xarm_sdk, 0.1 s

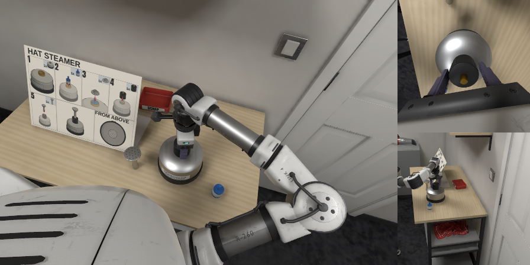R 577 97 934, 0 0 -100, 84 54 0, 69. Base. Camera 223 -55 1548, 57 17 -81, 44 -89 12
arm.set_servo_cartesian([576.6, 96.6, 934.3, 179.8, -0.1, 122.4])
arm.set_gripper_position(532)
base.move(0.0, 0.0, 0.0)

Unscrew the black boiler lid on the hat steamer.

arm.set_servo_cartesian([576.8, 96.6, 934.0, 179.8, -0.1, 122.9])
arm.set_gripper_position(323)
